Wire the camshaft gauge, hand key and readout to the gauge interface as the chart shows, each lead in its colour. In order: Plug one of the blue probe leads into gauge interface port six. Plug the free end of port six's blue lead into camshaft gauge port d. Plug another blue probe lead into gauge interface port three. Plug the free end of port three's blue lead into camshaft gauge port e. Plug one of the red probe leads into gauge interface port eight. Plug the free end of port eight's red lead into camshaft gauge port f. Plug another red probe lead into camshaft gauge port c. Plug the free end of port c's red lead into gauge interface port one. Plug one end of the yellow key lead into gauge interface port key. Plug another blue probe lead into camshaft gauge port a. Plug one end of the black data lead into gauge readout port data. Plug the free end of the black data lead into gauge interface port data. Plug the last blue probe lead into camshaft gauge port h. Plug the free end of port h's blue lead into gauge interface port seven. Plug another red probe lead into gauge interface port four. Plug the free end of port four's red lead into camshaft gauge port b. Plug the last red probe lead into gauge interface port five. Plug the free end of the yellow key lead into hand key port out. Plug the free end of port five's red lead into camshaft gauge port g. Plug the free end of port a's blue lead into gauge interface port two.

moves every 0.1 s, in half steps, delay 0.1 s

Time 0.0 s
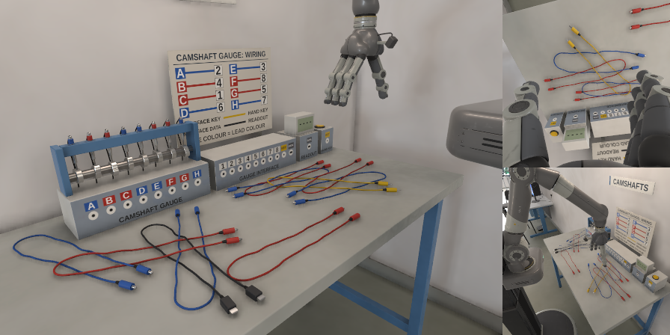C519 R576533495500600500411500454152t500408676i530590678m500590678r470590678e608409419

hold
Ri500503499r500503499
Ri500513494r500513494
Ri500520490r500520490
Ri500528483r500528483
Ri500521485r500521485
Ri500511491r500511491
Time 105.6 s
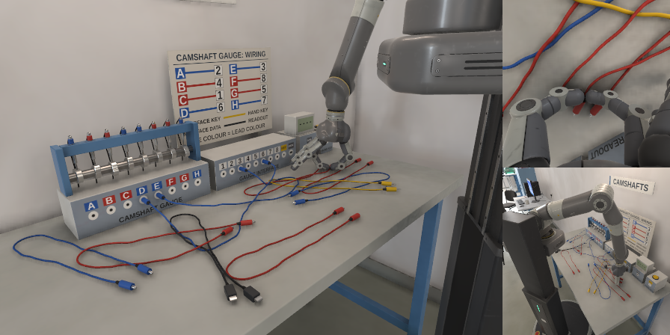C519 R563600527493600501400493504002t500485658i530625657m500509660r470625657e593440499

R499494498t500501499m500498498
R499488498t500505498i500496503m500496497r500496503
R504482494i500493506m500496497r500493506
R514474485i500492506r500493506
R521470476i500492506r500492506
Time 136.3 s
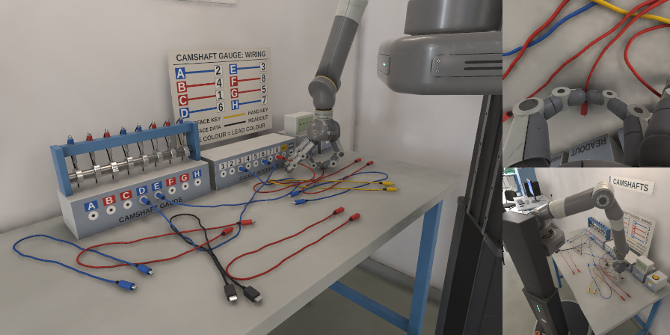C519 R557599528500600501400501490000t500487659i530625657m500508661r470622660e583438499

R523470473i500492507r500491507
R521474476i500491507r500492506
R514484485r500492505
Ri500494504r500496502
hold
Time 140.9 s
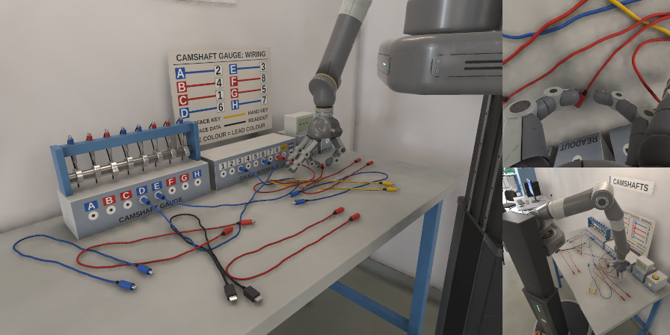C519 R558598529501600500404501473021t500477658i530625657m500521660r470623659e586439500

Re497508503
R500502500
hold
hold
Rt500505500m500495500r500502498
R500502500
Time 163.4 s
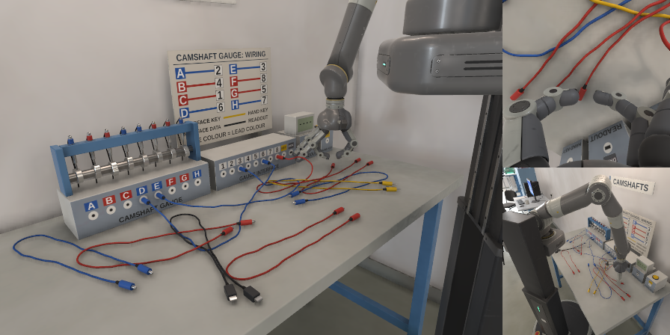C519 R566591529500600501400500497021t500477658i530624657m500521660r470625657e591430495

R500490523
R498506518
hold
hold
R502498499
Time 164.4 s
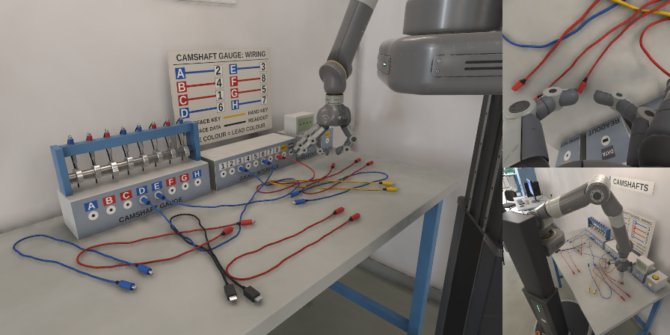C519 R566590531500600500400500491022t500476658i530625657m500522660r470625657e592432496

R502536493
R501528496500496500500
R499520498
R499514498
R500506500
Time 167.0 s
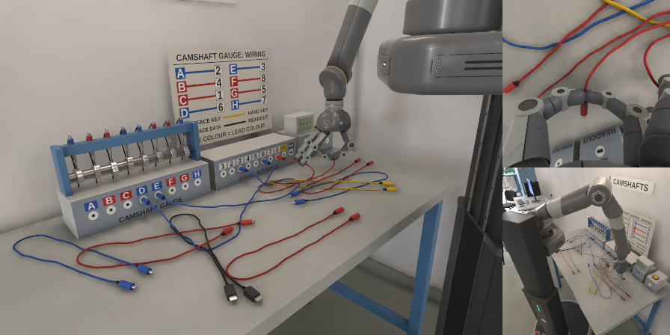C519 R566592530500600500401500484000t500487658i530615664m500507661r470615664e591433497

Rt500507496i500492505r500492505
Ri500492505r500492505
Ri500492505m500489493r500492505
Ri500492505r500492504
Ri500494503r500494503
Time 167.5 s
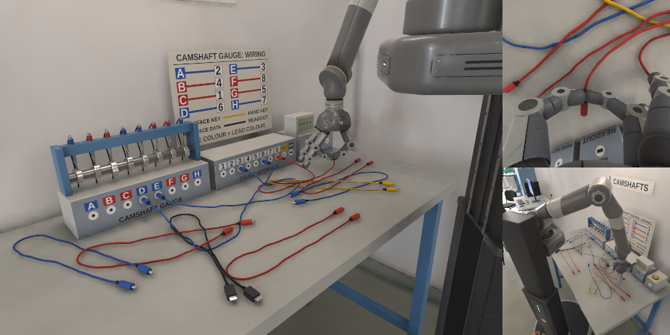C519 R566592530500600500401500485000t500487658i530605671m500507661r470604672e591433497

R500508500i500497501m500488493r500495502e503508503
R500522500t500508496r500496502e501520508
R500534500i500498501e493526511
R500538500t500508495i500497501m500488492e489528512
R500528500m500487492e492522509
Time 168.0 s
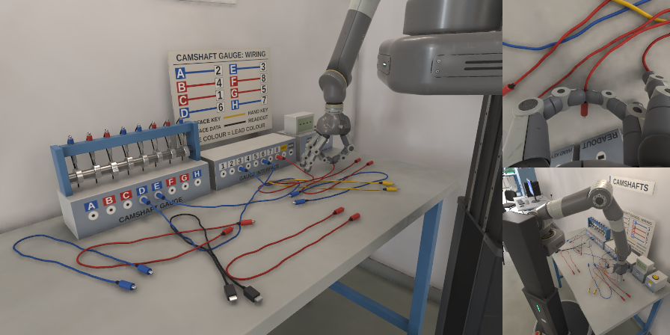C519 R566595530500600500401500485000t500487658i530598675m500507661r470596676e591437498

Re493512504
hold
hold
hold
R497504499
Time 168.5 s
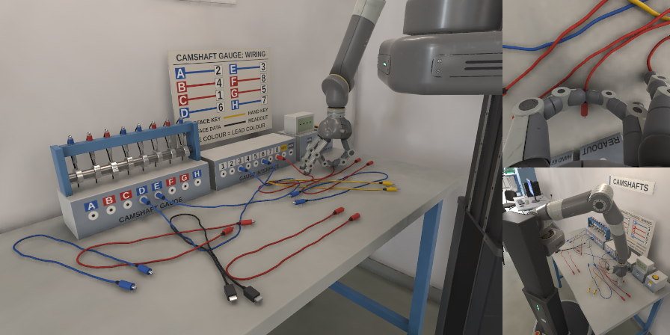C519 R566598530497600499401497484000t500487658i530600674m500507661r470596676e595439499

R497492499
R497466497
R494438494
R486412490501498497500
R478402484500496500500
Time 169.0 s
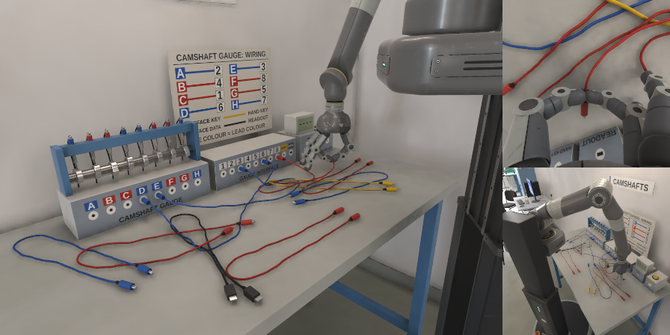C519 R565591529500600500401499485000t500487658i530595676m500507661r470595676e593433497

R460414469498492501500
R440438453497488503500
R422468440497486503500
R416490434497486503500e458486493
R413504432496484506500e455498498
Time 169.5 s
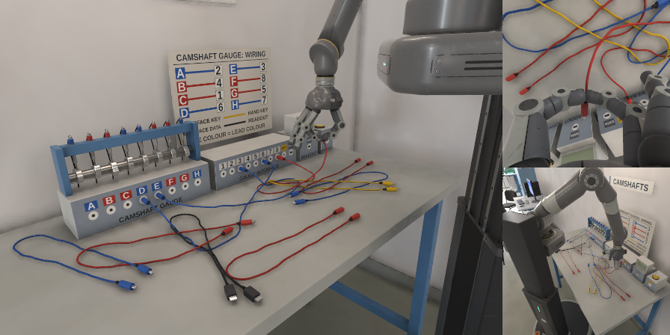C519 R555572521498600500403498477000t500487658i530595676m500507661r470595676e588416488

R415510432496484506500e448504501
R415510432498486505500e443506500
R415510430498486505500e440506497
R415510432496484506500e439510495
R415510432495484504500e439512495
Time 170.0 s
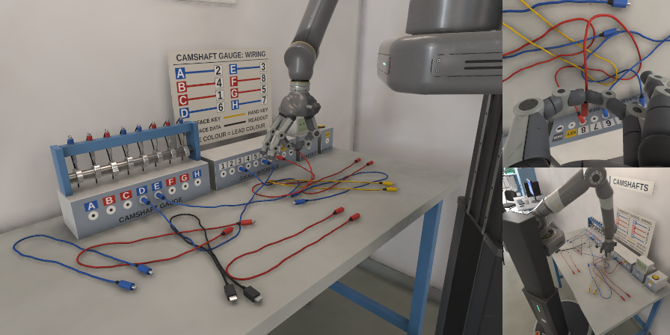C519 R531574502494600497407493464000t500487658i530595676m500507661r470595676e573416487

R415510432495484504500
R413510432496484506500
R413510432496484506500
R415510432498486505500
R415510432498486505500
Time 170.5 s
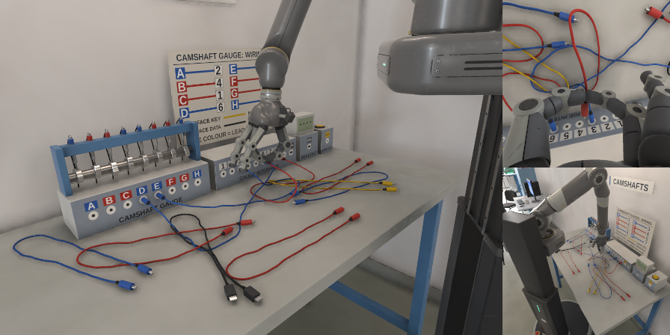C519 R507577484491599491414488451000t500487658i530595676m500507661r470595676e555420485

R415510432495484504500
R416510434495484504500
R416510434495484504500
R413510432496484506500
R414512434496486506500
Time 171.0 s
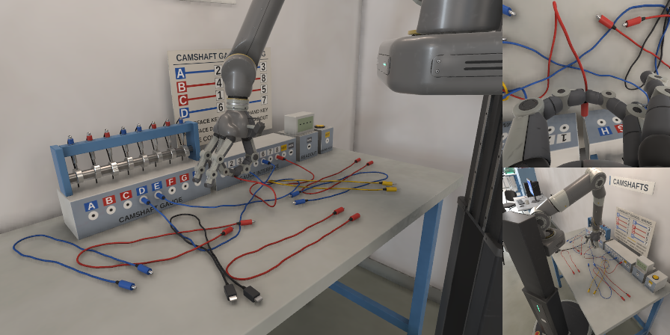C519 R481580463490598485423483438000t500487658i530595676m500507661r470595676e538427481

R410516442495486504500
R410522455497486503500
R423530480497490503500
R442532503
R463526517499498503500
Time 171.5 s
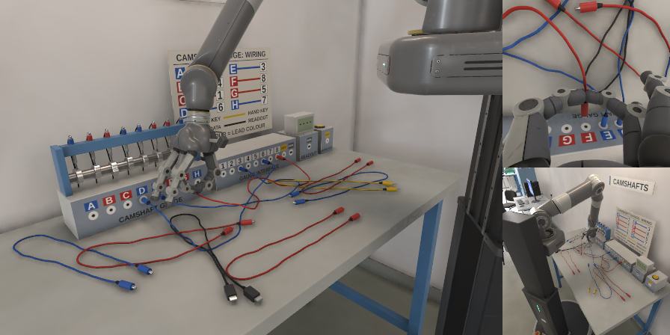C519 R458586449489598481432479429000t500487658i530595676m500507661r470595676e525440478

R479520518
R491512511
hold
hold
R497498510
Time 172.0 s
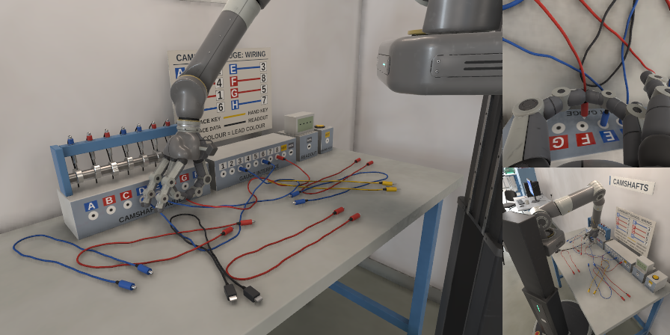C519 R452590452489597480433477429000t500487658i530595676m500507661r470595676e523448479

R491496518
R491498516e505512509
R494500508
R492500509
R492500509
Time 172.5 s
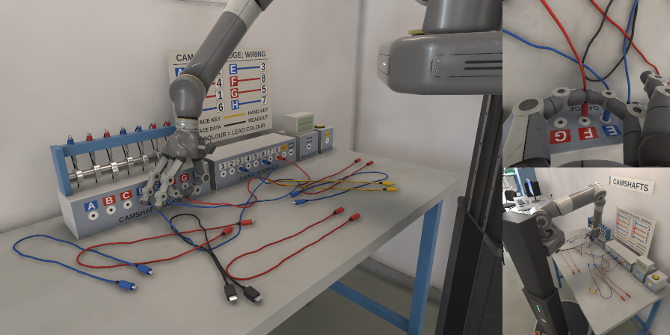C519 R451590455489597480433477429000t500487658i530595676m500507661r470595676e524449480

R496500506
R496498506
R493498504
R492496503
R489496499
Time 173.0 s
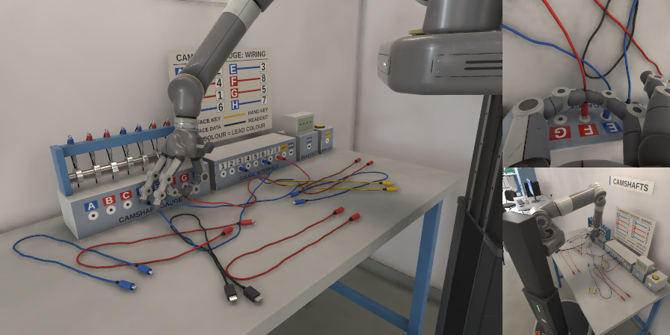C519 R450590456489597480433477429000t500487658i530595676m500507661r470596676e524450480

R489494499
hold
hold
R495498504
hold
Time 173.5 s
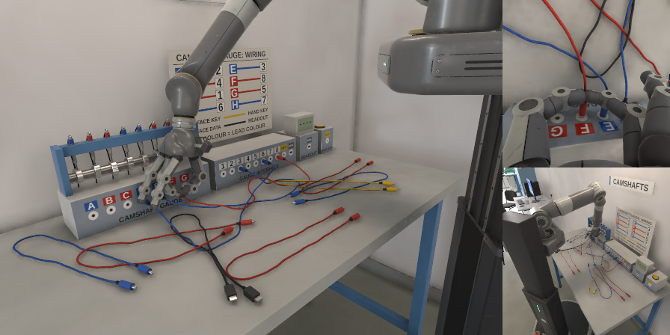C519 R449589455489597480433477429000t500487659i530595676m500507661r470595676e523450480

hold
R494498506506502504500
R494498506510502509500
R492498507510502511500
R489498512507502508500
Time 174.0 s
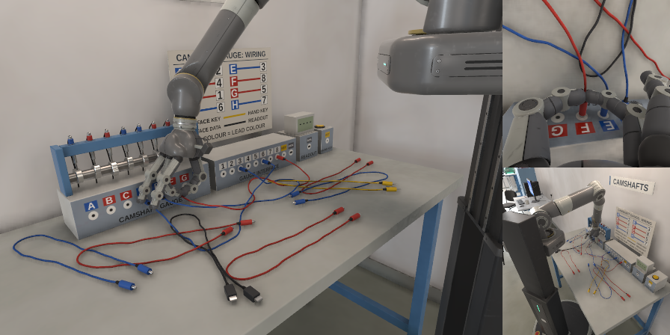C519 R448589455486598483433478429000t500487659i530595676m500507661r470595676e522447478

R484496516504502505500
R482496521
R479496524
R482496521
hold
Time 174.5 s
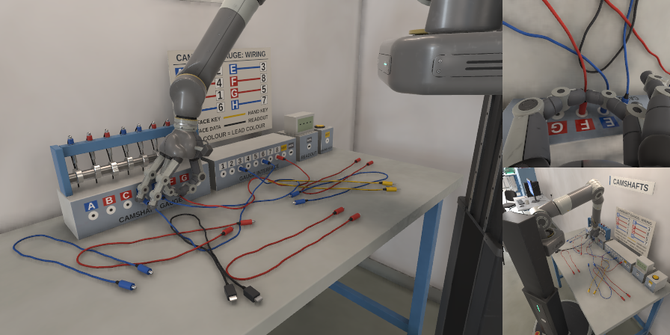C519 R447589456483597486433478430000t500487659i530595676m500507661r470595676e521446477

R486498515
R492498509
R497498503
R500498500
R503498497
